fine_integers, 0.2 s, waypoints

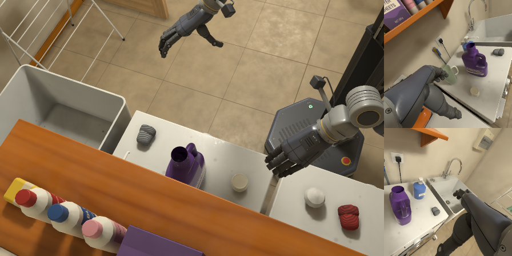R 586 -88 408, 13 24 -96, 98 -19 8, 96, tips 15 -36 106, 21 130 107, 4 131 108, -13 131 105, -31 124 85. L 475 278 366, 8 -17 -98, -99 -16 -5, 91, tips 15 6 124, 21 -100 125, 4 -100 125, -12 -100 122, -28 -100 105. Camera 733 517 1214, -6 -43 -90, -92 37 -11
58624,-8803,40831,-23158,-19225,-3942,9600,1515,-3630,10612,2118,12981,10715,376,13055,10827,-1274,13083,10455,-3059,12372,8508,47522,27843,36592,23176,-19829,2694,9086,1539,595,12424,2100,-9991,12535,410,-9990,12547,-1239,-10015,12159,-2809,-10007,10457

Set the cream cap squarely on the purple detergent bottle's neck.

60104,-5080,32831,-23486,-16344,-7040,9600,1486,-3620,10627,2105,12938,10751,384,13061,10854,-1265,13120,10436,-3099,12485,8352,51231,26367,28592,23726,-17741,4914,9006,1528,630,12415,2098,-10008,12538,408,-9949,12538,-1250,-10180,12154,-2810,-10137,10422
